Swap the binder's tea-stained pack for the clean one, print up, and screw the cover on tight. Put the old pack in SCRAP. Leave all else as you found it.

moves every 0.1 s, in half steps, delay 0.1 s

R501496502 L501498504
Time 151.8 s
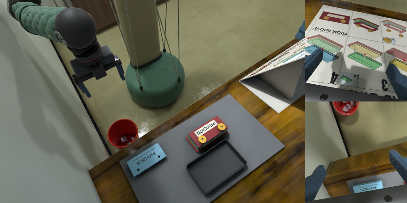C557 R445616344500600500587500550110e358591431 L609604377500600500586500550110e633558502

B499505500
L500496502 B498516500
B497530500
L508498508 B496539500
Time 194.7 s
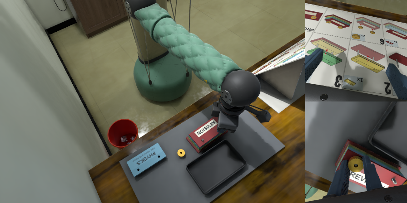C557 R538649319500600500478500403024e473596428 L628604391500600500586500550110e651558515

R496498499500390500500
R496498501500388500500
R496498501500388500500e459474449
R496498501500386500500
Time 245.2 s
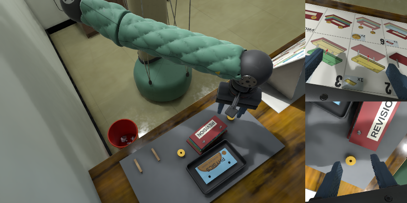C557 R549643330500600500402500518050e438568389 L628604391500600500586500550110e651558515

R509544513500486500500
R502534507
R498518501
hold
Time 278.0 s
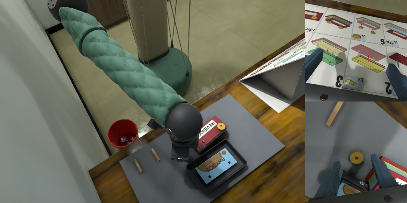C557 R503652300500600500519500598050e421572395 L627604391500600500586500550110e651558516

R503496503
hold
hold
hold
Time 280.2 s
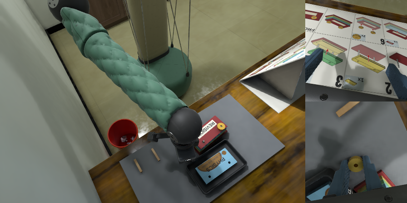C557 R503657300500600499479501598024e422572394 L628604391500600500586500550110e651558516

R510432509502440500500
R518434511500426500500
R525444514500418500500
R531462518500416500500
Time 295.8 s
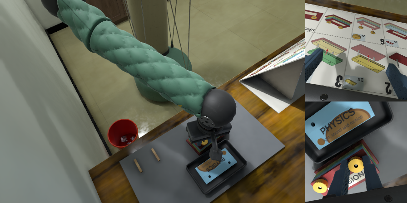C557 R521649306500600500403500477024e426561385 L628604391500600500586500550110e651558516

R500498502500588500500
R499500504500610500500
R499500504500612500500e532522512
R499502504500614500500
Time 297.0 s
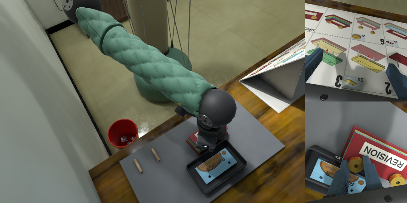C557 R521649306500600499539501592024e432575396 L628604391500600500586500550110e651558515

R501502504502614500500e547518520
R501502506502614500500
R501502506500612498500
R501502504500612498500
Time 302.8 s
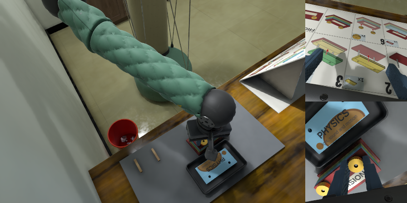C557 R521649306500600500400500505024e427563386 L627604391500600500586500550110e651558516

R501502504500606500500e530520513
R501502504500604500500
R499502504500606500500
R499502504500604500500
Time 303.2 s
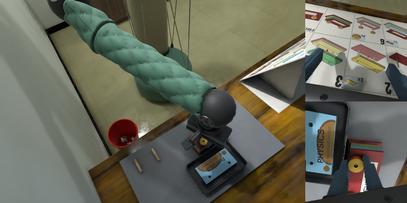C557 R521649306500600500431500573024e428567389 L628604391500600500586500550110e651558516

R499502504500604500500
R499502504500606498500
R499504506500604498500
R499504506500606500500
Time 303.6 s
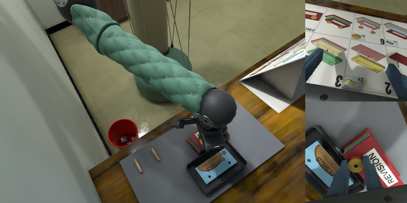C557 R521649306500600500491500600024e430571393 L628604391500600500586500550110e651558516

R501504506500604500500
R501504506500604500500
R501504506500606498500
R501504506502606499500e543518519
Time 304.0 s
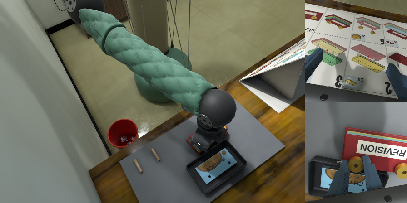C557 R521649306500600499570501571024e435579399 L628604391500600500586500550110e651558515

R501504506502604499500
R501504506500604498500
R501504506500602498500
R501504506502588499500
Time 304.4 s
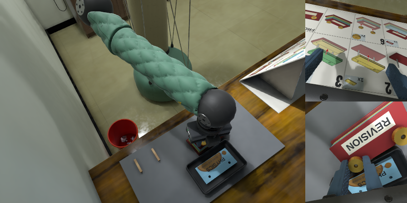C557 R521649306500600499600500503024e440583404 L628604391500600500586500550110e651558515

R501504506502572499500
R501504506500552498500
R501504506500538498500
R501504506500530500500
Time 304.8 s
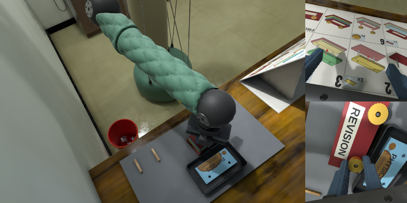C557 R521649306500600499590500456024e444586407 L628604391500600500586500550110e651558515

R501504506500528500500
R501504506500530498500
R501504506502530499500
R501504506502528499500e526494496
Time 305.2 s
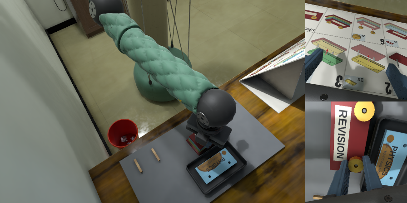C557 R521649306500600499580500440024e446587409 L628604391500600500586500550110e651558515

R501504506500528500500
R501504506500530500500
R501504506500530498500
R501504506500528498500
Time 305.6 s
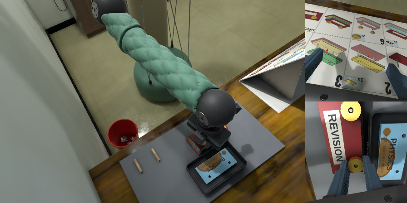C557 R521649306500600499566500425024e447588410 L628604391500600500586500550110e651558515

R501504504502528499500
R501504504502530499500
R503504505500530500500
R501504504500528500500
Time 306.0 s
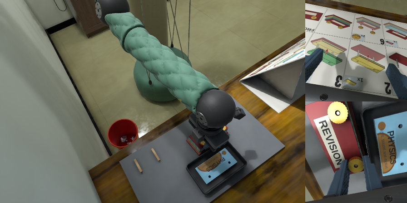C557 R521649306500600500549500413024e450589412 L628604391500600500586500550110e651558515

R501504504500528498500
R501504504500528498500
R501504504500530500500
R501504504500530500500
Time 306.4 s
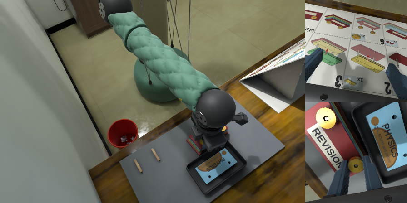C557 R521649306500600500528500404024e453591414 L628604391500600500586500550110e651558515

R501504504500528498500
R501504504500528498500e522494495
R501504504500528500500
R501504504500522500500
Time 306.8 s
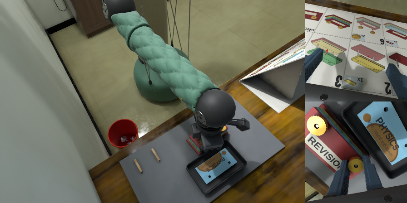C557 R521649306500600500507500400024e455591415 L628604391500600500586500550110e651558515

R501504504500514498500
R501504504500512498500
R501504504500510500500
R499504504500510500500
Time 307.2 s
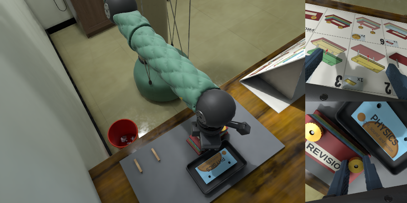C557 R521649306500600499497499400024e456592416 L628604391500600500586500550110e651558515

R499504504502512499500
R499504504502518499500
R499504504500524500500
R499504504500528500500
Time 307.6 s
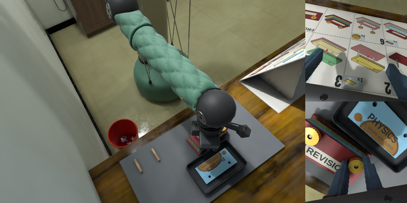C557 R522649306500600500488500401024e458592416 L628604391500600500586500550110e651558515

R499504506500528500500
R499504506500518500500
R497504505502508500504
hold
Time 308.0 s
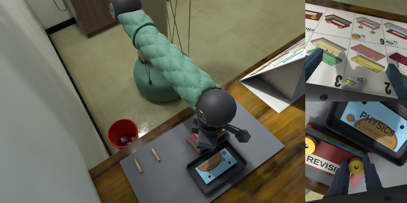C557 R522649306500600499472499404023e460593418 L628604391500600500586500550110e651558515

hold
hold
hold
R498496501500500500500
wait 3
R498496501500500500512
hold
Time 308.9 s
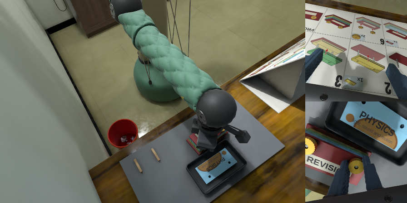C557 R522649306500600499471499404023e460593418 L628604391500600500586500550110e651558516

hold
hold
R498498501500484500500
R499496504500442500500
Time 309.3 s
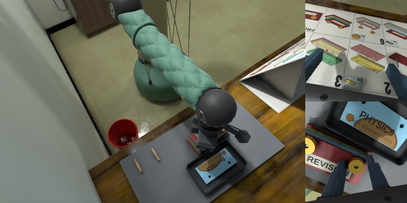C557 R522649306500600500471499404035e460593418 L628604391500600500586500550110e651558516

R497494503500406500500
R497494503500388500500
R496496501500388498500e466470455
R498496501502388499500
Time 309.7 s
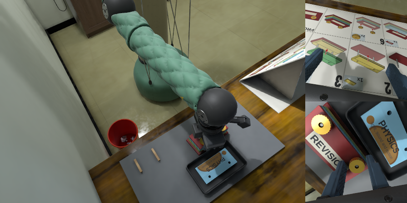C557 R522649306499600499529499404035e453591414 L628604391500600500586500550110e651558516

R496496499500386500500
R500496500500388500500
R498496501500406500481
R498496501500446498500
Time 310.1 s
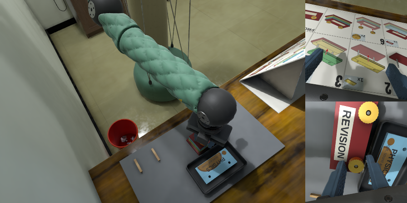C557 R522649306499600499594500466035e442585406 L628604391500600500586500550110e651558516

hold
hold
hold
R500496502500500500500
R500496502500500500504
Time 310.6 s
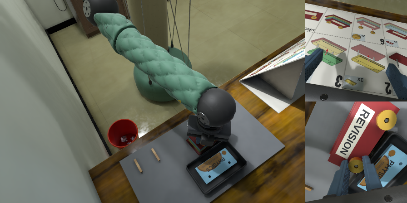C557 R521649306500600500598500479023e441585406 L628604391500600500586500550110e651558516

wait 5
R500500502500504500500
R500504502500510500500
R500506502500518500500
R500506502500524500500
R500504502500528500500
